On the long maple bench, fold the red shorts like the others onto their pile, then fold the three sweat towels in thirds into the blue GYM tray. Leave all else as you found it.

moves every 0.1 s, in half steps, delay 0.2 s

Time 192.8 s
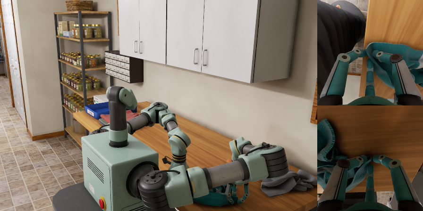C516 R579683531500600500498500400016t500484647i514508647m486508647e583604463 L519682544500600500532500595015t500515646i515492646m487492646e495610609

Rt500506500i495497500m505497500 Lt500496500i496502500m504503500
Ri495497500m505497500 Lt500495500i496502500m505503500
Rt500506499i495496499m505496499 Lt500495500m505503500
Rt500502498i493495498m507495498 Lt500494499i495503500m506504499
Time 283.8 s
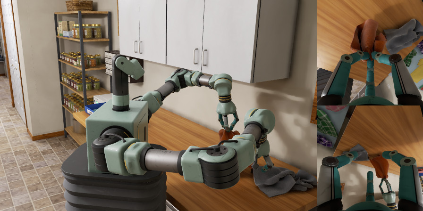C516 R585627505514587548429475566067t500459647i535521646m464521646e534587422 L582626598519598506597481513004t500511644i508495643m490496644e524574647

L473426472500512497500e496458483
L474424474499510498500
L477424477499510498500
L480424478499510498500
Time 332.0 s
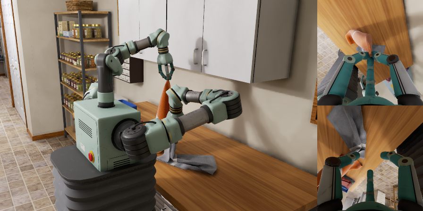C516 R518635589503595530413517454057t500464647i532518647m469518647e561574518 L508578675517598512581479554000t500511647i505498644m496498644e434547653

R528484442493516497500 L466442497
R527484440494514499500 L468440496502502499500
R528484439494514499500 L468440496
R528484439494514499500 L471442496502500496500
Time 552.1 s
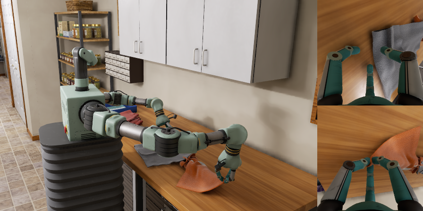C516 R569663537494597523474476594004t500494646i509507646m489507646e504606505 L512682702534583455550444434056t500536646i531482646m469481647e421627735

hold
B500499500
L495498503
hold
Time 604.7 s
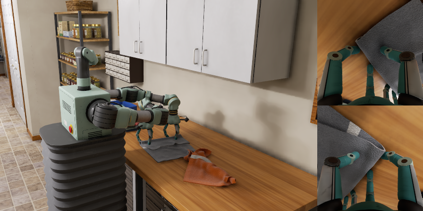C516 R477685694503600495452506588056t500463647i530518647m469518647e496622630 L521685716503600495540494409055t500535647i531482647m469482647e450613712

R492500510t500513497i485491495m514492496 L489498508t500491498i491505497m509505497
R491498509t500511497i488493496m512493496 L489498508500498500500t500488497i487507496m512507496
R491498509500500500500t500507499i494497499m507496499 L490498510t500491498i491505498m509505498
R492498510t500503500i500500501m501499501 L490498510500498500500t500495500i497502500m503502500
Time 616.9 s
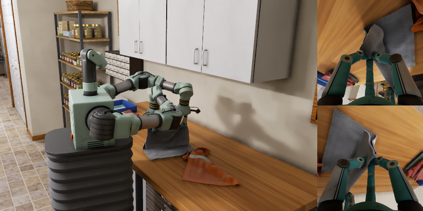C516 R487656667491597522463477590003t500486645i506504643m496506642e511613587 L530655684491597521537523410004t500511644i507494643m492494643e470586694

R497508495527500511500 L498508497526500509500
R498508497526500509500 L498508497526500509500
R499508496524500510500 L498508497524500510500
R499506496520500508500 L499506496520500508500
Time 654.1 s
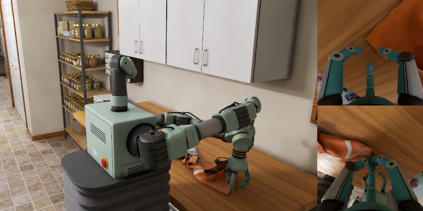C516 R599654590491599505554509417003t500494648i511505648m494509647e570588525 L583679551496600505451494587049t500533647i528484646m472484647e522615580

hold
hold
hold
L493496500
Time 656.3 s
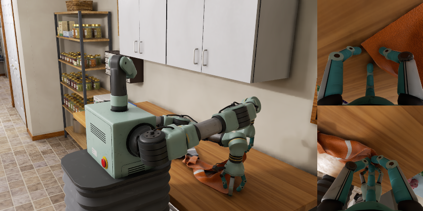C516 R599654590491599505554509417003t500494648i511505648m494509647e570588525 L580686554497600504436495576049t500533647i528484646m472484647e520620586

Lt500501500
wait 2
L494498502500498500500t500496500i496502500m504502500
L492498506501498502500
L490498507t500496500i496502500m504503500
L490498507502500503500t500496500i496502500m504503500
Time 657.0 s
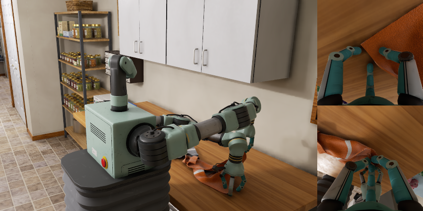C516 R599654590491599505554509417003t500494648i511505648m494509647e570588525 L580686555497600504436495576049t500533646i528484646m472484647e520620586

L490498507t500496500i496502500m504503500
L490498507502500503500t500496500i496502500m504502500
L490498507t500496500i496503500m504502500
L490498507503500500500t500496500i496503500m504502500
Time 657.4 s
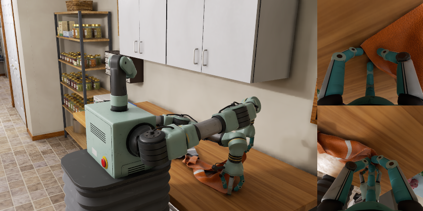C516 R599654590491599505554509417003t500494648i511505648m494509647e570588525 L579686556495600505435493576037t500527646i523486646m477487647e520619586

L490498507503500500500t500496500i496503500m504503500
L490498507504500502500t500496500i496502500m504503500
L491498509502500503500t500496500i496502500m504503500
L490500507502500503500i496502500m504502500
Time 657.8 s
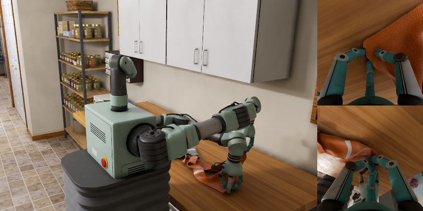C516 R599654590491599505554509417003t500494648i511505648m494509647e570588525 L578686557494600507435491576027t500521646i518489646m481489646e520619587

L490500507t500496501i496503500m504502500
L490500507504500502500i496503500m504502500
L490500510t500496500i496503500m504502500
L490500507t500495500i496503500m504503500
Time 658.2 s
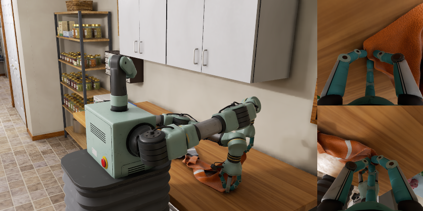C516 R599654590491599505554509417003t500494648i511505648m494509647e570588525 L577686558492599509435489575017t500517646i514491646m486492646e520619587

L492500506501500502500i496503500m504503500
Lt500496500i496503500m504503500
Lt500495500i496503500m504503500
Lt500494500i495503500m505503500
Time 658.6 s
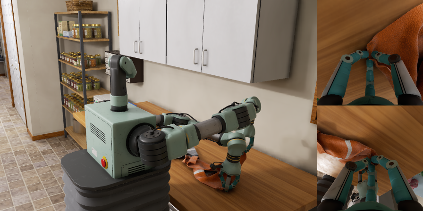C516 R599654590491599505554509417003t500494648i511505648m494509647e570588525 L576686559491599510435487575007t500512647i510494647m490494647e520619588

Lt500498499i498501499m506504499
Lt500496498i497502498m503502498
Lt500488494i486508492m513508492
L494502502t500480489i477514484m522513484
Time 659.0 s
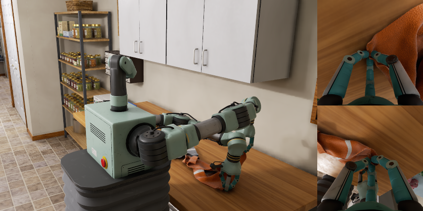C516 R599654590491599505554509417003t500494648i511505648m494509647e570588525 L576686559491599510436486575005t500511648i509494648m491494648e520618587

Lt500475485i471517477m529517477
hold
hold
hold
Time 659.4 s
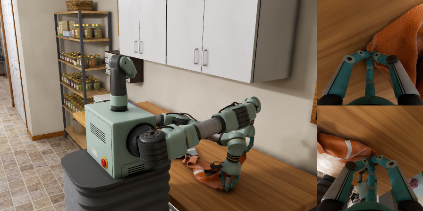C516 R599654590491599505554509417003t500494648i511505648m494509647e570588525 L576686559491599510436486575002t500509647i508495647m493495647e520618588

hold
R498494497500504500500 L491490504499502498500
R501490494499506498500 L483478507497506500500
R504486492498512497500 L475460513496512498500
R503484491497514495500 L469448515493516497500
R502482489497516495500 L464442518493518497500
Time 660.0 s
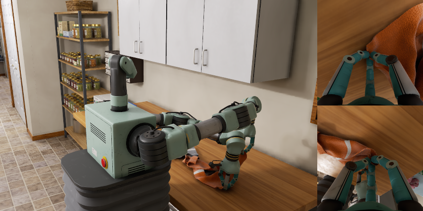C516 R599653589491599505553509416003t500494648i511505648m494509647e570588524 L575685560491599510437487576002t500508647i509495647m493495647e520618590

R502482489497516495500 L461442517493520497500
R505482489497518495500 L460444520493522497500
R504482492497518495500 L460444520492522496500
R503480493497518495500 L460446523492522496500
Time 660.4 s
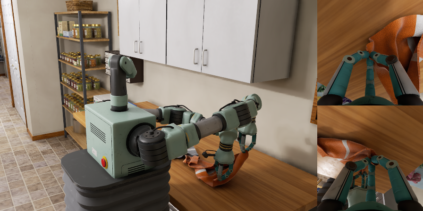C516 R601650588495600503543505410003t500494648i511505648m494509647e570585523 L569674563495600507447492584002t500508647i509495647m493496647e517613602

R500480493497516495500 L460446523493522497500
R499480491497516495500 L459448526495522496500
R498478490497518495500 L459448526495522496500
R496476488498520497500 L459448526496524498500
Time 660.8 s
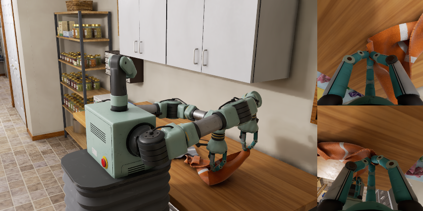C516 R602647587498600502533502406003t500495648i511505648m494509647e570583523 L562664567498600502460497592001t500508647i508494647m493496647e512607613

R494474485499524498500 L461448527497528500500
R488474479500526500500 L461448527497530500500
R484472477500528500500 L459450529498530501500
R477470474500530500500 L457450530500532500500
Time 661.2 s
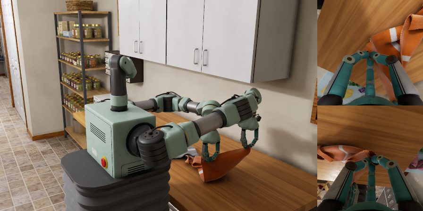C516 R603644585500600500522500402003t500495648i511505648m494509647e570580521 L555656572500600500473500596001t500508647i508494647m493496647e507601622

R470470475500530500500 L458450531501532502500
R466468472500530500500 L458450534501532502500
R463468472498528501500 L458452534501530502500
R462468473498528501500 L461454535500532500500
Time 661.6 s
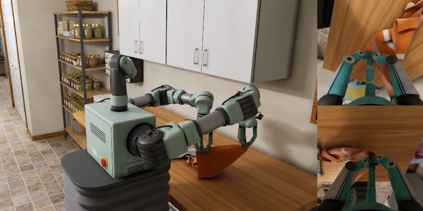C516 R598638580500600501501501400003t500495648i511505648m494509647e572575514 L547645578500600500496500600001t500508647i508494647m493496647e501594630

R461470476500528500500 L464456535500532500500
R460470481500530500500 L468456535500532500500
R460470484500530500500 L471458535501532502500
R459472487502530499500 L474460535503532500500
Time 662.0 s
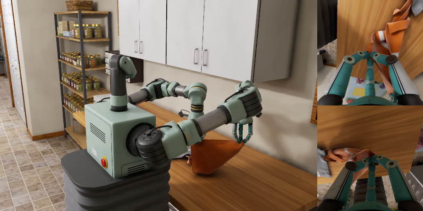C516 R592633575500600501482501402003t500495648i511505648m494509647e573570507 L540637585500600500517500599001t500508647i507494647m493496647e494587636

R458474488503532498500 L476462536503532498500i473518478
R456476489505532497500 L476464536505532497500
R454474490505532497500 L478466535505532497500
R452476490505532497500 L478466535505532497500
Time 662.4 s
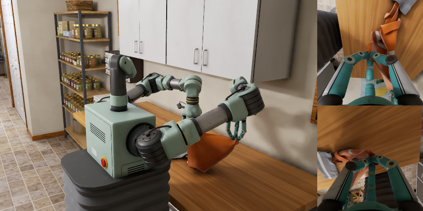C516 R585629574501600502465502406003t500495648i512505648m494509647e573566503 L536631591501600501535499594001t500508647i507493647m493496647e487580640

R450476491505534497500 L479466536505532497500
R449476489505534497500 L480468538507532495500
R446478489505534497500 L482468537507532495500
R445478487505532497500 L484470536507532495500
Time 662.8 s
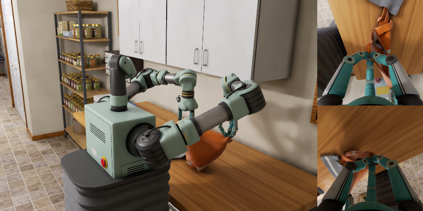C516 R576624572505600505444507418003t500495648i512504648m495509647e573563499 L532624599504600504556494583000t500508647i507493647m493496647e479574643

R443478488505532497500 L484470536505532497500
R442478490505532497500 L485472537505534497500
R442480490505532497500 L486476536505532497500
R450484491503528498500 L490480531505526497500
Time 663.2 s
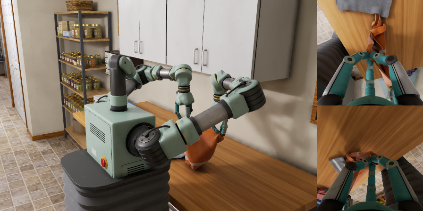C516 R566620570509599507428511432003t500495648i512504648m495509647e572560496 L529619607508599506572490569000t500508647i506494647m494496647e472570646

R461488493503522498500 L492484523505520497500
R478492493
R491496494 L498494504
L499498498
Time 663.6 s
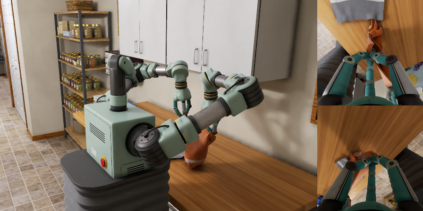C516 R557617569512599508418514445003t500495648i512504648m495509647e570557496 L528615612511599507582487555000t500508647i506494647m493496647e465568648

L499498498500500500500
hold
hold
hold
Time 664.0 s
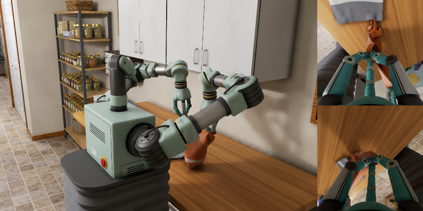C516 R557617569512599508417514446003t500495648i512504648m495509647e570557496 L528615613511599508583486555000t500508647i506494647m493496647e464567648

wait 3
R500498500
R498498504 L499498496
R494498509 L499496496
R491498511 L500496493
R491498511 L500496493
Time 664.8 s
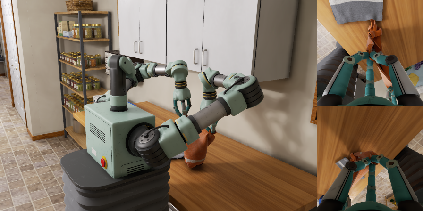C516 R556617569512599508417514446003t500495648i512504648m495509647e570557497 L528615613511599507583486555000t500508647i506494647m493496647e464567649

R494498509
R495498503 L499496496
hold
hold
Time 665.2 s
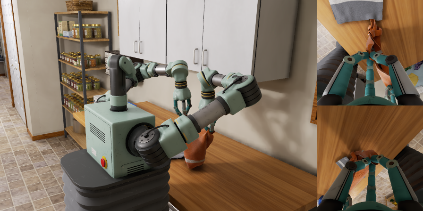C516 R555617572512599508417514445003t500495648i512504648m495509647e569556500 L528615612511599508583486555000t500508647i506494647m493496647e465567648

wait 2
R499496498
L499498496
L501498494
hold
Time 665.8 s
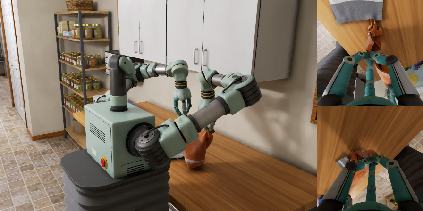C516 R555617572512599508417514445003t500495648i512504648m495509647e569556500 L528615612511599508583486555000t500508647i506494647m493496647e465567648

hold
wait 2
R499498496
L499498496 B500501499
R501498494 L501498494 B500502499
